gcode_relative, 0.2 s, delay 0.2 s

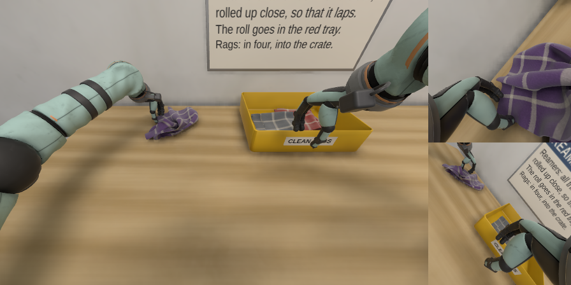R 544 -189 128, 2 0 -100, 99 17 2, 40, tips 13 13 104, 18 65 105, 4 66 106. L 808 212 14, 2 0 -100, -100 9 -2, 40, tips 13 -13 104, 18 -65 105, 3 -66 105. Base. Head 0 18. Camera 289 0 320, 76 0 -64, 0 -100 0

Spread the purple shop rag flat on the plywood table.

T1 G91 G1 X0.0 Y0.0 Z0.0 A0.0 B0.0 C0.0 S40.0
T2 G91 G1 X-0.3 Y0.7 Z-1.0 A0.0 B0.0 C0.0 S39.9
